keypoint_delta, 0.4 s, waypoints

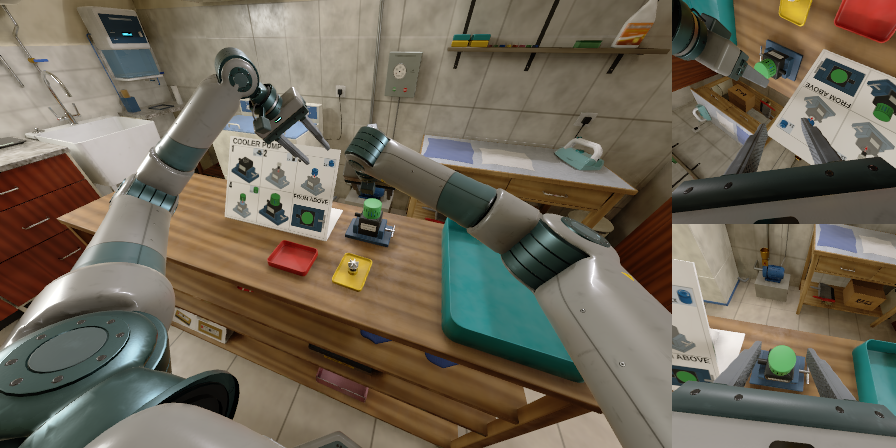R 116 360 589, 21 75 63, 95 0 -32, 81. L -59 246 621, 51 76 40, -82 57 -4, 61. Camera 1383, 0 63 77, 100 0 0

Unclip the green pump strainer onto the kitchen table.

R502515501 L501499499497490521503509477
